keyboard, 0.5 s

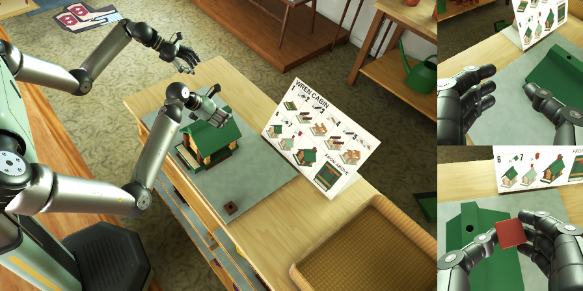R 32 922 847, 63 73 26, 49 -11 -86, 21, tips 0 -20 144, 23 19 147, 0 18 147, -23 15 145. L -89 893 1092, 80 59 -12, -14 -1 -99, 36, tips 0 28 145, 23 -26 147, 0 -26 146, -23 -26 146. Base. Camera 1181, 2 79 61, 100 -2 0

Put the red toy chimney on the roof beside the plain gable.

R> a9 r4 w60 x15 L> x1
